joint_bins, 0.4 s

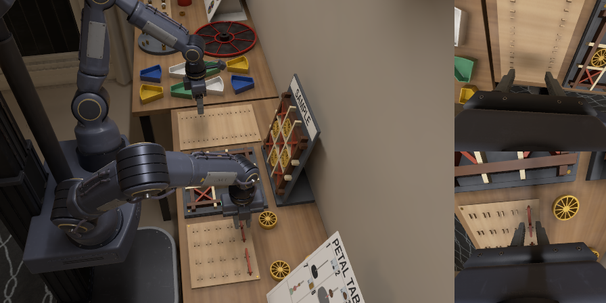R joints 11 38 18 100 -40 53 -59, 478 -198 45, 0 0 -100, 100 0 0, 22. L joints 4 16 0 112 -25 53 13, 401 274 112, 0 0 -100, 4 -100 0, 64. Torso joints 433. Base. Camera 372 -904 1073, 7 69 -72, 99 -13 -3

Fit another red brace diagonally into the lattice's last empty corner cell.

128 135 124 130 123 119 132 51 128 128 128 128 128 128 128 148 128 128 128 128
